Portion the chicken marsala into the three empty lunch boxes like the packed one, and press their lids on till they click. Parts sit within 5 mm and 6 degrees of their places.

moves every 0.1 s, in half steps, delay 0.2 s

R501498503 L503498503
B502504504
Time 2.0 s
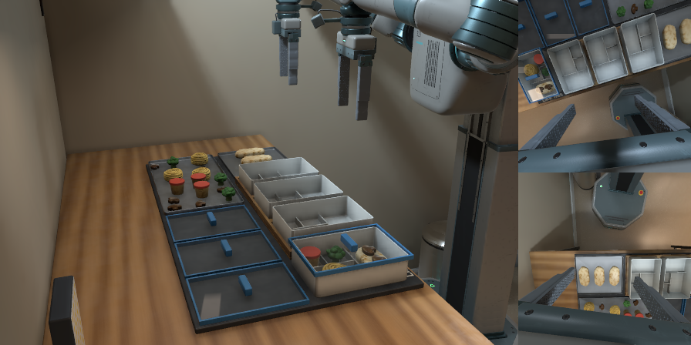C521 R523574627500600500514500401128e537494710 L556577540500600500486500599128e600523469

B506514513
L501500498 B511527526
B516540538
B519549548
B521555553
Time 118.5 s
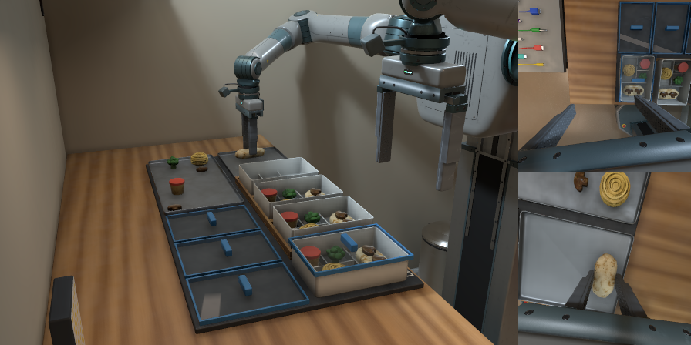C521 R494635644500600500465500594045e543543710 L562576438500600500456500590128e641526411

R513448478500486502500
R526436454500468500500
R545436419500446500500
R559442390500428500500
R571456372500416500500e429462438
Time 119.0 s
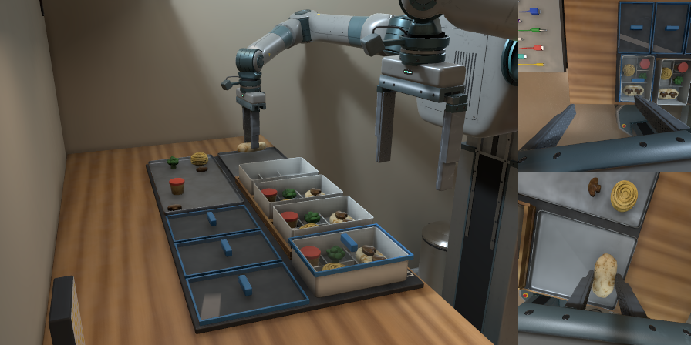C521 R496627640500600500456500590045e543543710 L562576439500600500456500590128e641526411

R575466362500412500500e416456422
R578474361500410500500e409454406
R578476359500410500500e404454389
R580478357500408498500e402456372
R580478359498408498500e408460363
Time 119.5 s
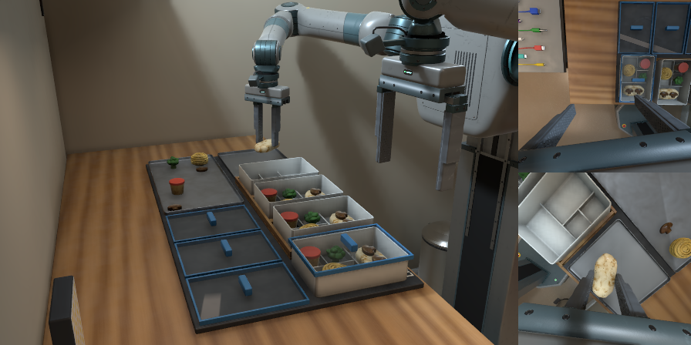C521 R509620615499600500415499552045e530536698 L562576438500600500456500590128e641526411

R576484367498408498500e416464360
R570490380498412498500e428472361
R557502401498424500500e443484378
R544512425498440500500e458496404
R527512457498462500500
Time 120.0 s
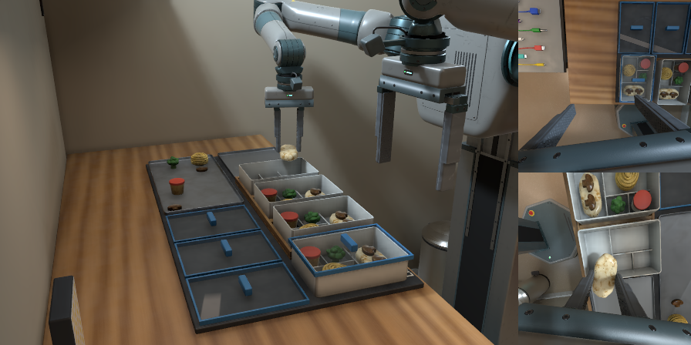C521 R523617589500600501400500493045e512528672 L562576438500600500456500590128e641526411

R515508478
hold
hold
hold
hold
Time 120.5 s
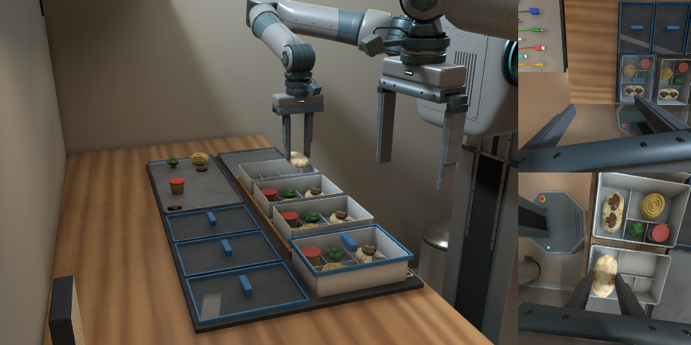C521 R527618581500600500404500471045e507527660 L562576438500600500456500590128e641526411

hold
R502498502
R501498504
hold
R499498504
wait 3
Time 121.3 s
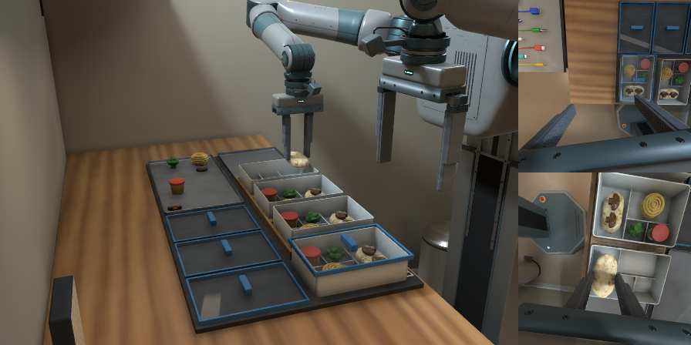C521 R527619581500600500404500471045e507527660 L562576438500600500456500590128e641526411

R502522500500498500500
R502546500
R502562502
R502564502
R502554502e492530488
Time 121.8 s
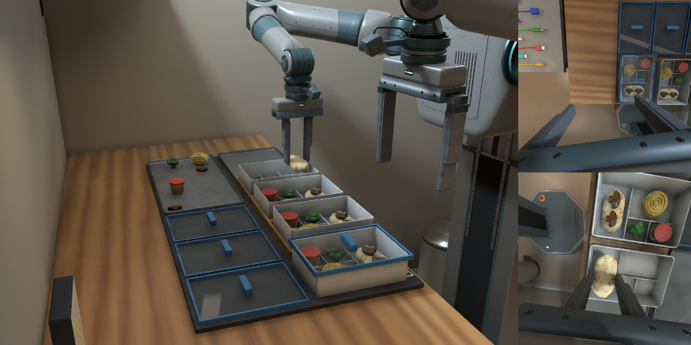C521 R527623581500600500404500471045e507529660 L562576438500600500456500590128e641526411

R504542503
R504526501
R504514501500500500504
hold
hold
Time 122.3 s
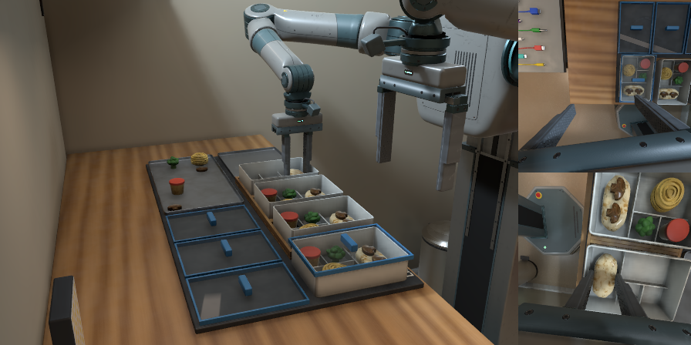C521 R527632582500600500404500471048e505535658 L562576438500600500456500590128e641526411

R502500502
hold
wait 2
R502482500
R502466500
R502444500
